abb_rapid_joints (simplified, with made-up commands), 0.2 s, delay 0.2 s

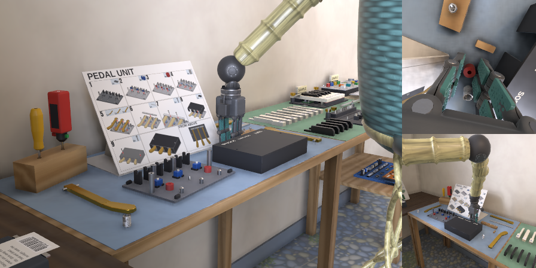R joints 100 42 38 91 -80 -45 -52, 748 -351 22, 0 1 -100, -100 -7 0, 25. Torso joints 804. Camera -124 826 432, 62 -74 -26, -76 -65 0
MoveAbsJ [99.9,42.0,37.9,91.3,-80.4,-44.8,-52.4], v10, fine, tool0;
g_MoveTo 25.2;
Set_torso [803.8];

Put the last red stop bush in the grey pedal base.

MoveAbsJ [99.9,42.1,37.9,91.2,-80.3,-44.7,-52.5], v10, fine, tool0;
g_MoveTo 12.2;
